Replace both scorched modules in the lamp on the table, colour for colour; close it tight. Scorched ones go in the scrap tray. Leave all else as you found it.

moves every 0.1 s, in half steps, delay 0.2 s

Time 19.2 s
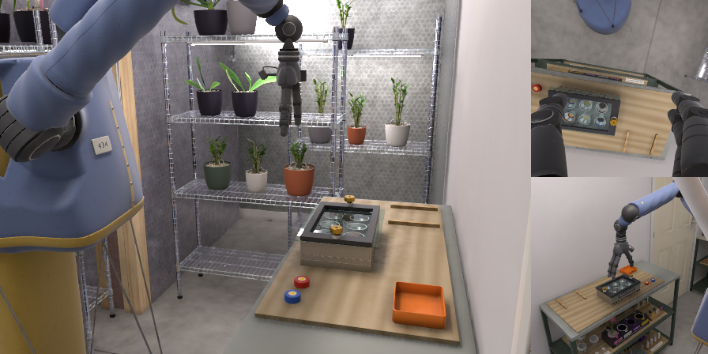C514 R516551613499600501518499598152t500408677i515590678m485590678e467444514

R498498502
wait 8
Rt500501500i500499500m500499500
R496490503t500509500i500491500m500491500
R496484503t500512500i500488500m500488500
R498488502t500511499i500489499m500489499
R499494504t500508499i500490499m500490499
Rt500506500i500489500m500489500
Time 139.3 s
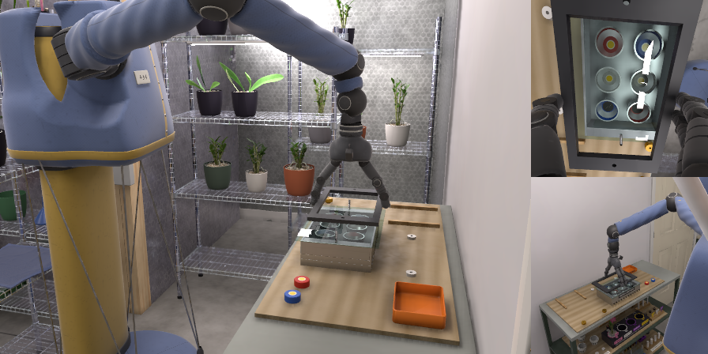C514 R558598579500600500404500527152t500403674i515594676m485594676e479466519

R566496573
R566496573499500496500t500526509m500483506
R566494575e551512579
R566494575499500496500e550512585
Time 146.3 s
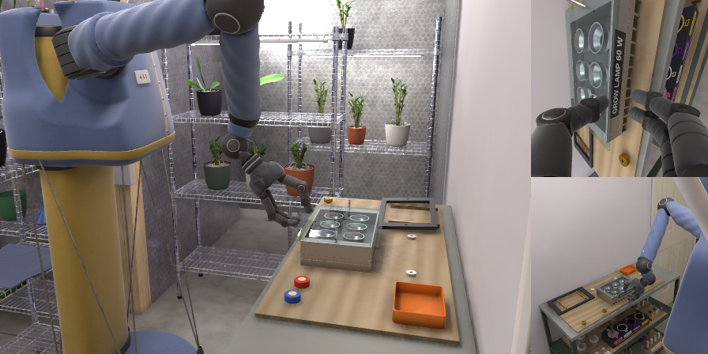C514 R520611582568571481432571519032t500472677i515526678m485526678e480474517

R497496497
hold
hold
hold
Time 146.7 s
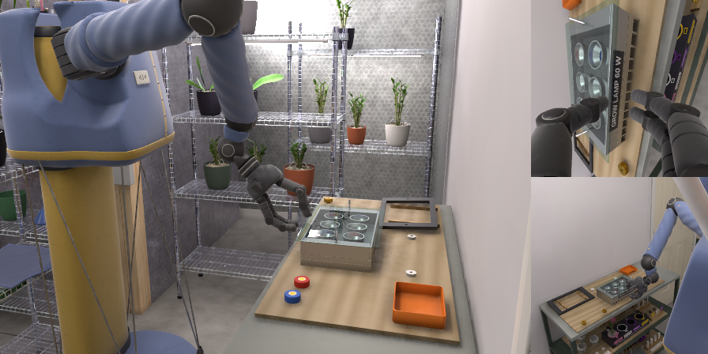C514 R520611580568571481432571519032t500472677i515526678m485526678e474474511

hold
hold
R495498505
hold
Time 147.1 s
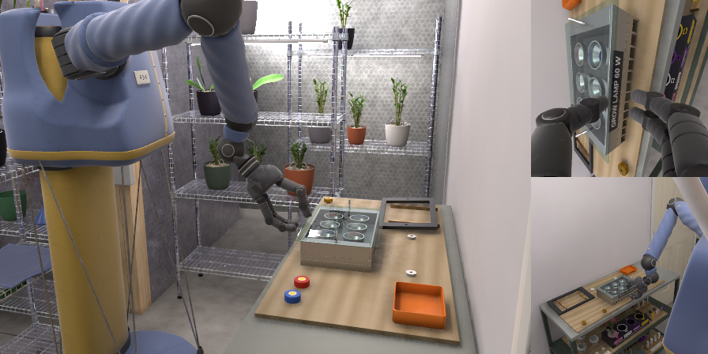C514 R520611579568571481432571519032t500472677i515526678m485526678e473474510

R497496505
hold
hold
R512498499e472524465
R528498496e453544445
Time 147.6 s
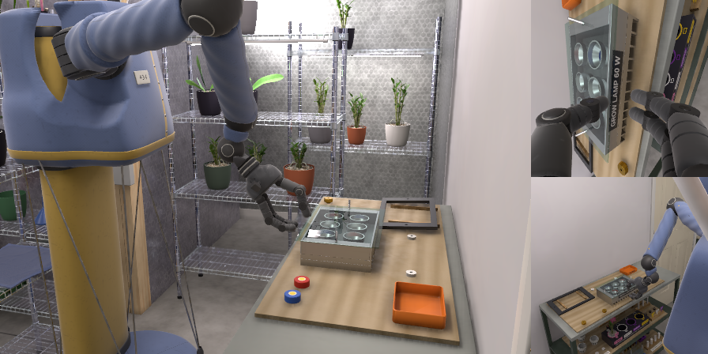C514 R520611579568571481432571519032t500472677i515526678m485526678e474474511

R533496493e448548442
R532494495e447546448
R526488498e458534460
R515482501e467522471
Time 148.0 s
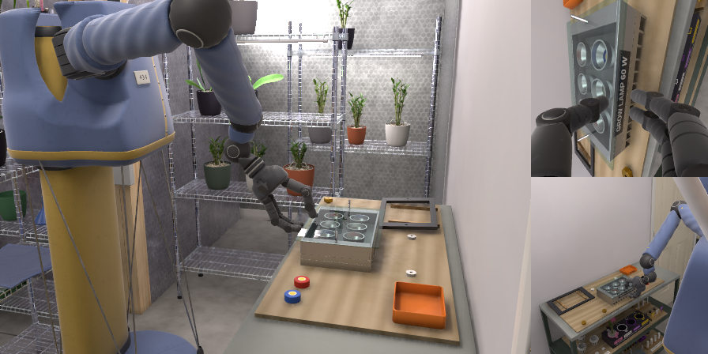C514 R526611578568571481432570519032t500472677i515526678m485526678e466483501

R507476503e472514476
R500474502e474512477
R498474502
R500474502
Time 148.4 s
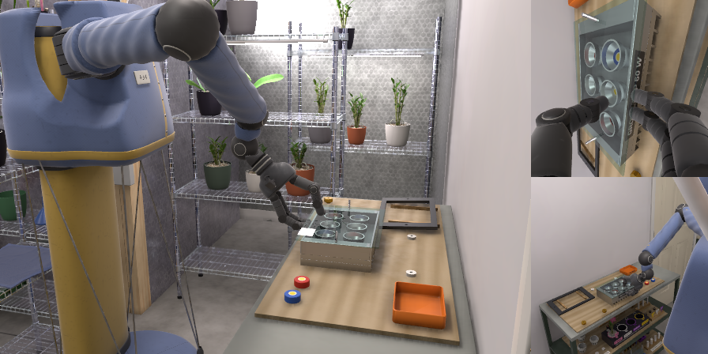C514 R529608577568571481432571519033t500472677i515527678m485527678e462486498

R505474503
R507474503
R509474502m500499499
R508476500i500498499
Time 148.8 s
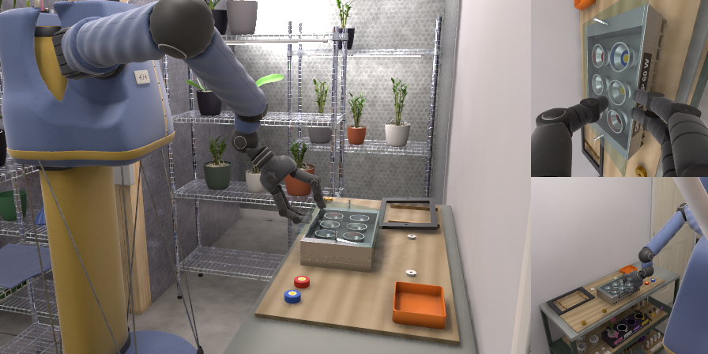C514 R530603577568571481432571519033t500472677i515528678m485527678e461483497

R504484501m500498499
Ri500497499
hold
Ri500497500m500498500
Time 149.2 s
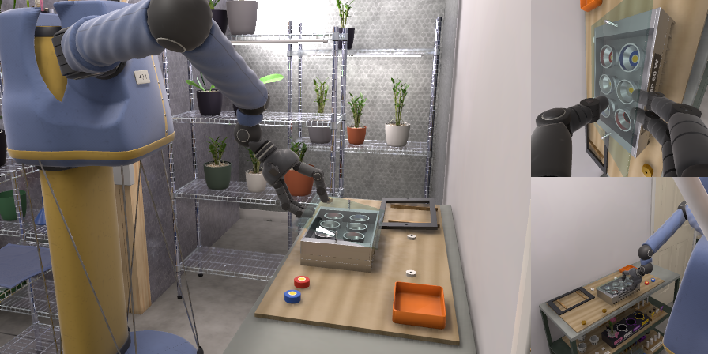C514 R532599576568571481432571519033t500472677i515527678m485527678e460481497

Rt500504500i500499500m500499500
Rt500512500i500501500m500501500
Rt500512500
Rt500502498i500495499m500496499
Rt500504496i500489497m500489497
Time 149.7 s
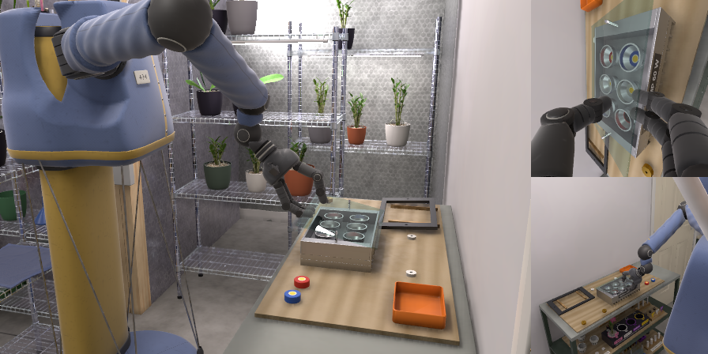C514 R532599576568571481432571519024t500483677i515529678m485529678e460481497

Rt500510493i500483495m500484495
Rt500513494i500485495m500485496
Rt500511496i500487497m500487497
Rt500507498i500490498m500491498
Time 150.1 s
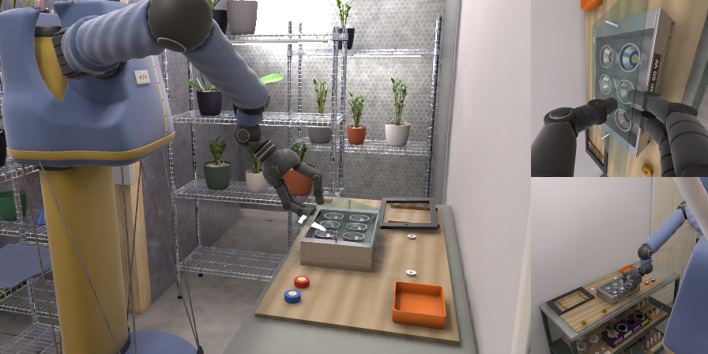C514 R532599576568571481432571519001t500491670i515515674m485515674e460481497

Rt500508498i500490498m500491498
Rt500509497i500490497m500490497
Ri500489497
Rt500510496i500488496m500489496
Rm500488496
Ri500487495
R500496502t500510496
R502488502m500487496
R504480501
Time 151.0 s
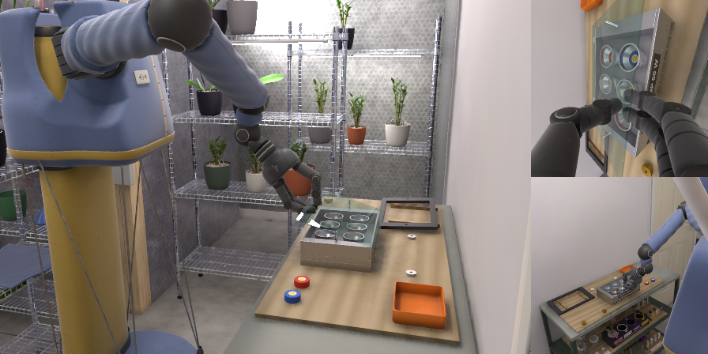C514 R532599576568571481432571519000t500493672i515514676m485514676e460481497

R506474501
R508474500t500512495i500486495m500487495e491482496
R510470500
R518464500
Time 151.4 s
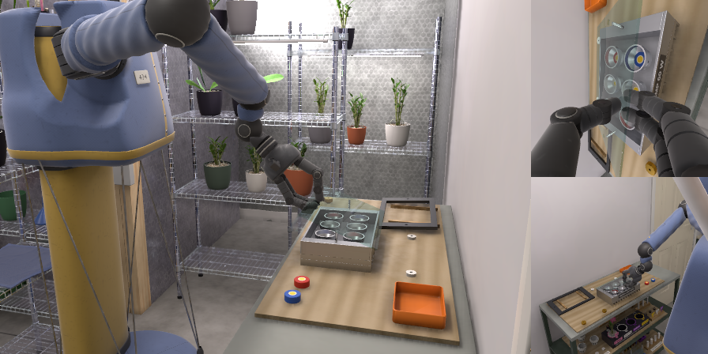C514 R533595576568571481432571519000t500492673i515513676m485513677e459477497

R524460497t500514493i500486495m500487495
R530458495
R535454492
R539452491
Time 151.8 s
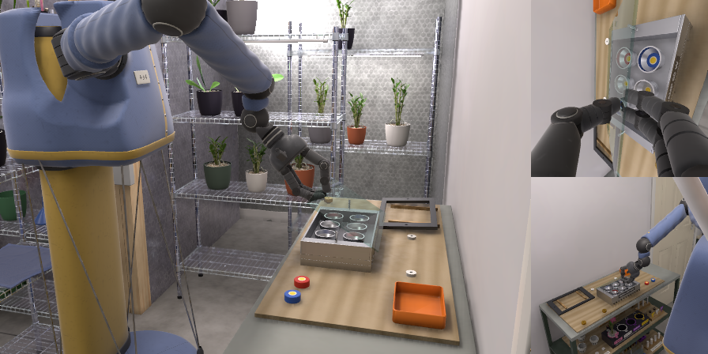C514 R539587574568571481432571519000t500491674i515512677m485512676e457473496

R538452494e484478493
R536448494e485476495
R528442496t500516492i500488495m500489496e485476497
R522440505e490474500
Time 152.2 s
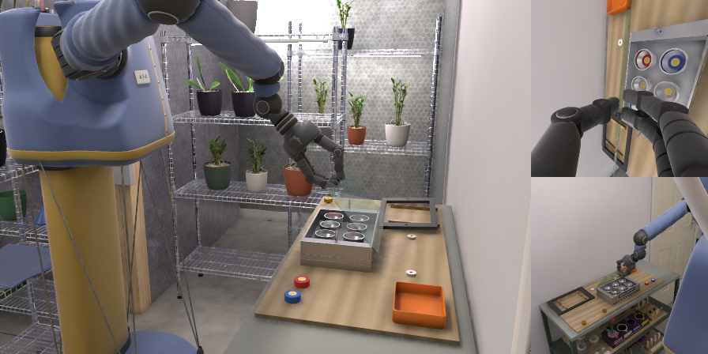C514 R548576572568571481431570519000t500490675i515512677m485512676e455467496

R522448534e520472524
R524464562t500518490e553472552
R528480586e573478570
R526490597e579484579
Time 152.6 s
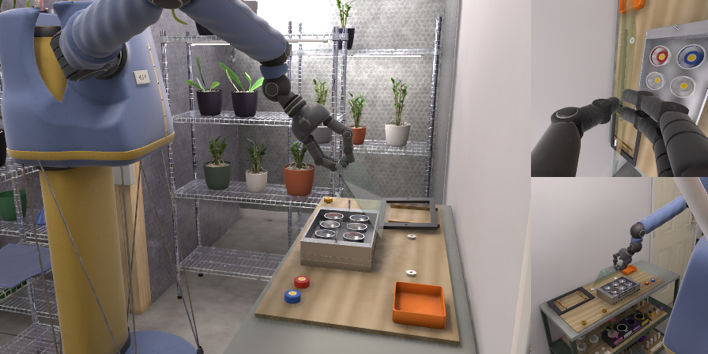C514 R553568578568571481432570519000t500490675i515512677m485512677e460459502

R524496597e579488587
R522496598e573492586
R522496596500500498500e569498589
R524494595e563496588
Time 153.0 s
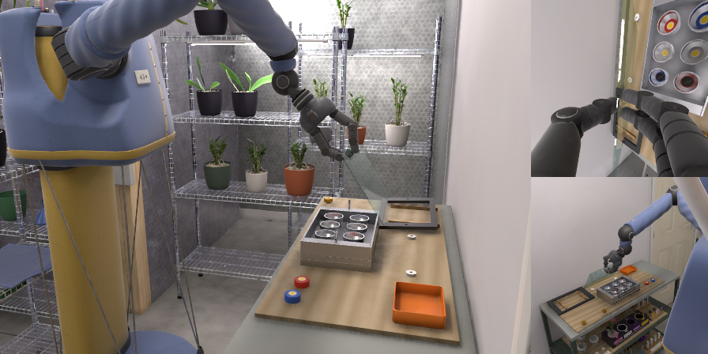C514 R559567599568571481431570519000t500490675i515512677m485512677e477455522

R524494597e557498588
R524496599500500498500e554494592
R524496597e545468607
R524494597e538460614
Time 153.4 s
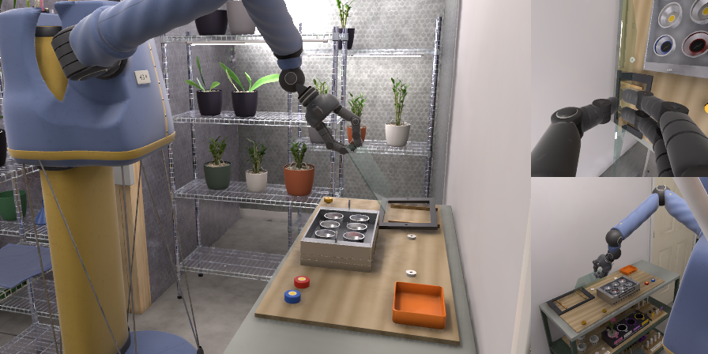C514 R565567620568571481432571519000t500490675i515512677m485512677e491453543

R516500597i500489496m500489496e529456619
R507506587e523472603
R486520565e523502573
R462536541
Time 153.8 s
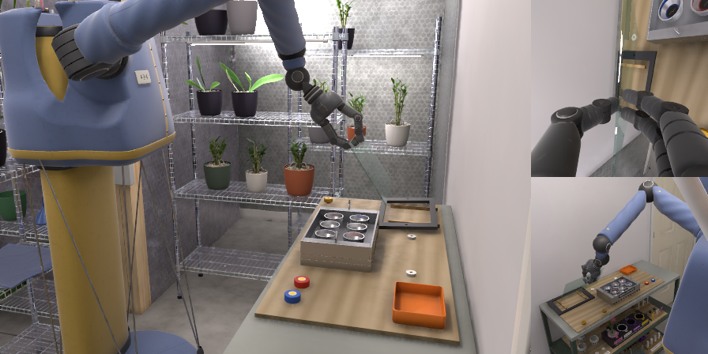C514 R569568640568571481432571519000t500490675i515512677m485512677e498443570

R450544526e518516543
R447544520e511496559
R449542518t500519489m500490496e509496557
R453542517e514516542
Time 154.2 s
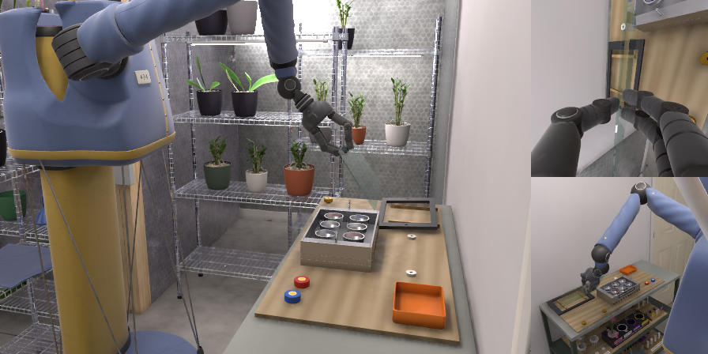C514 R560578646568571481432571519000t500490675i515512677m485512677e502445582

R468540511e515530523
R479540507e516534517
R482538504e514534515
R481536506e514532515
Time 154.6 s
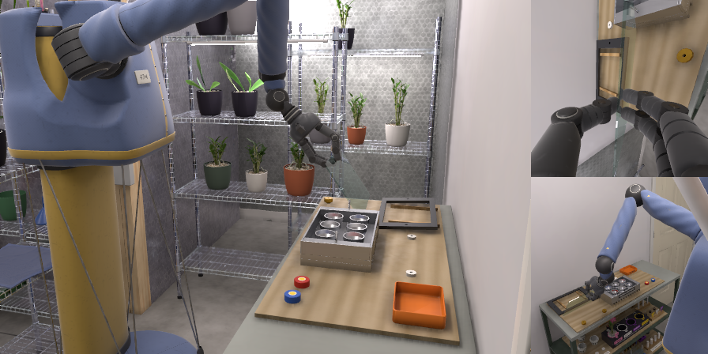C514 R553588649568571481432571519000t500490674i515512677m485512677e504449590

R470542511e516538525
R464552514e518546535
R464560514e519552537
R464564512e519558537
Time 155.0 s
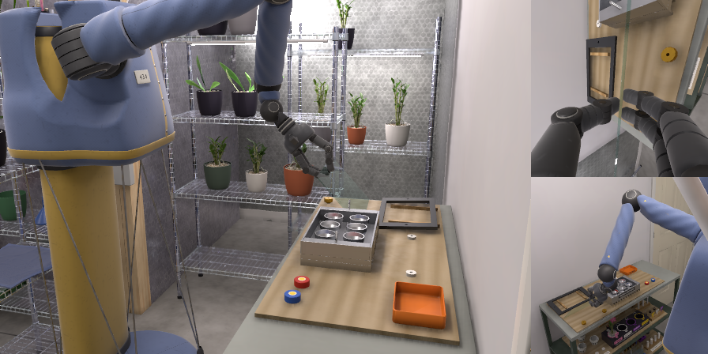C514 R546597650568571481432571519000t500492674i515512677m485512676e508456596

R465560510e516556535
R468560511e514558536
R476554510e512550524
R481544506e508544519
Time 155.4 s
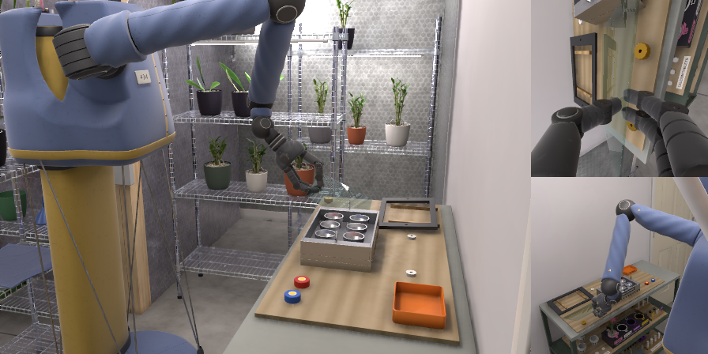C514 R539612652568570481432571519000t500493673i515514678m485514677e511468605

R487532505t500515492i500486494m500486495e506532509
R491524504e504524501
hold
R496502501
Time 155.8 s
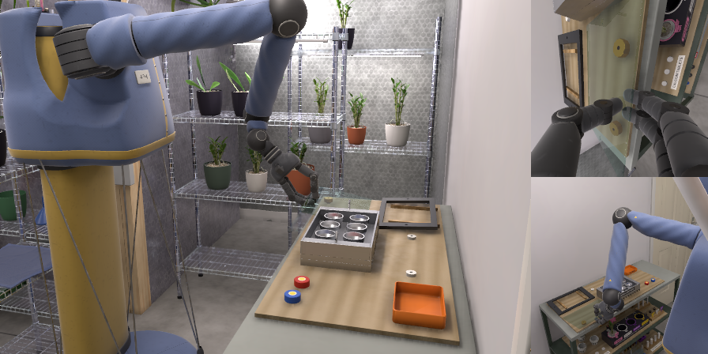C514 R537621653568570481432571519000t500493672i515515678m485515678e513476610

hold
hold
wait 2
R500498502500500502500
hold
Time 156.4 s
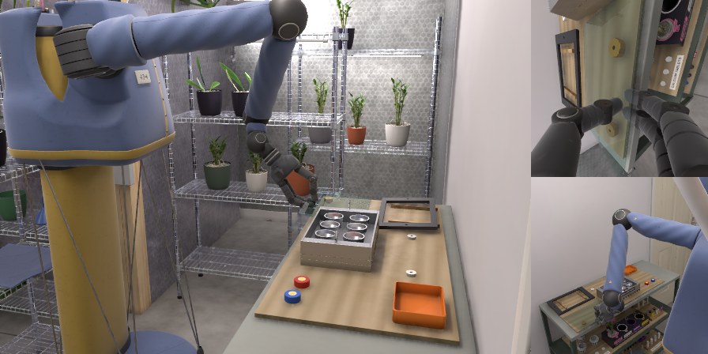C514 R536621653569570481432571519000t500494672i515515678m485515678e513476610

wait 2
Rt500507497i500492497m500492497
Rt500499500i500499500m500499500
Rt500498500i500501500m500501500
Rt500497500i500502500m500502500
Rt500497500i500503499m500503499
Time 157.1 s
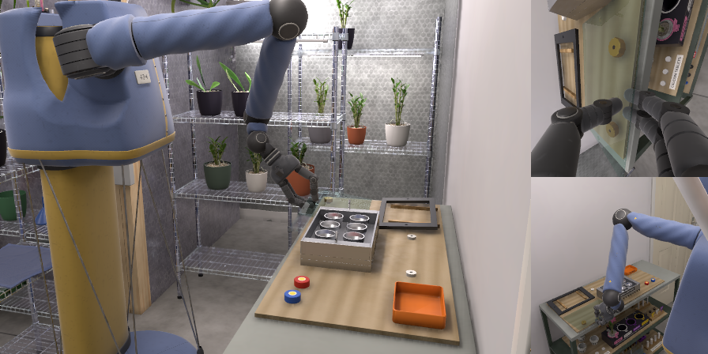C514 R537621653568571481432571519003t500492672i515517679m485517679e513476609

Rt500490502i500507499m500507499
Rt500480503i500516499m500516499
Rt500474503i500520499m500520499
Rt500480502i500515500m500515500
Rt500488501i500507500
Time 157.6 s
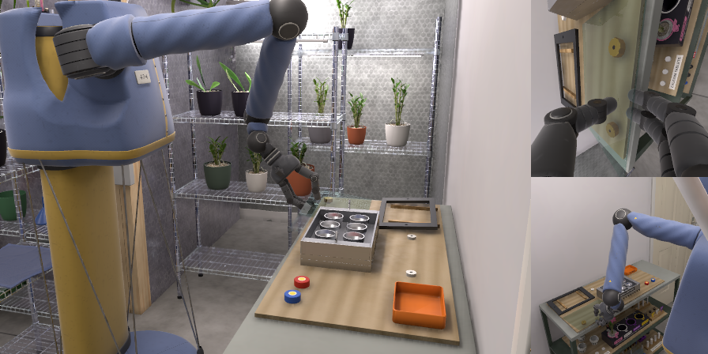C514 R537621653568571481432571519029t500477675i515528678m485528678e513476609

Rm500502500
hold
R491498504
R475496508t500499500
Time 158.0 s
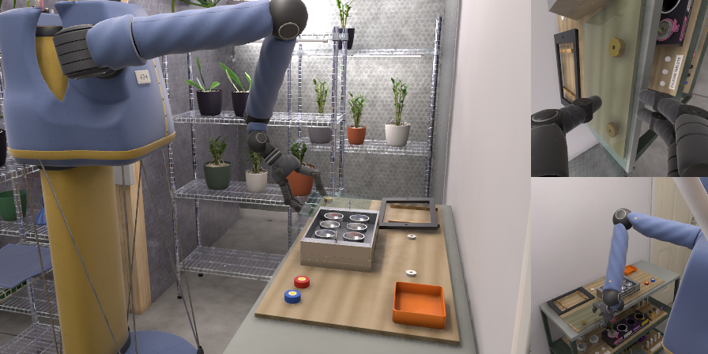C514 R537621653568571481432570519056t500461676i515539678m485539678e513476609

R466490512
R464478512500500498500e495480540
R473452508498498500500e488444529
R484420504497498505500e484418485
